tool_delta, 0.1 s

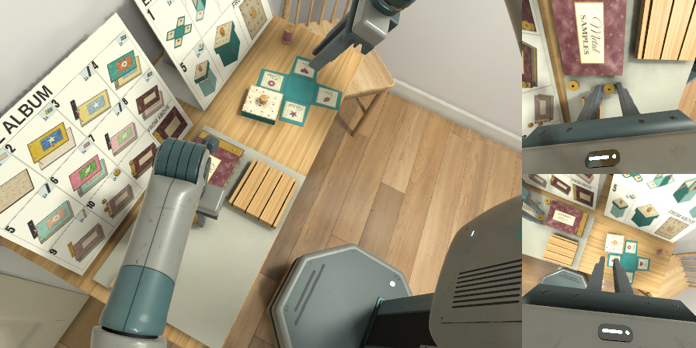R 175 467 474, -30 94 16, 27 -8 96, 20. L -59 709 218, 0 100 -1, 96 0 -29, 37. Base. Camera 732, 12 90 42, 99 -13 0

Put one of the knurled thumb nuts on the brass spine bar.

R500500500 L500501500500500500463 B500500500
